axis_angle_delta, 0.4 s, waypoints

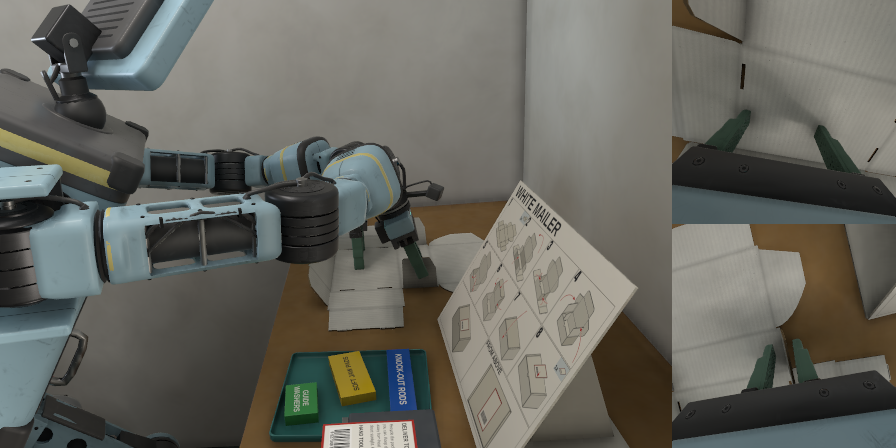R 665 -7 44, 33 -12 -94, -33 -94 1, 25. L 602 175 15, 1 0 -100, -34 -94 0, 90. Base. Camera 271 -930 497, 24 91 -33, 96 -28 -9

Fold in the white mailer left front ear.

right position: 0.2 0.1 -0.1; rotation: -0.29 0.95 -0.15 0.4; gripper: 0.0
left position: 0.0 0.0 -1.9; rotation: 0.48 0.50 -0.72 0.6; gripper: 9.0
base: 0.0 0.0 0.0
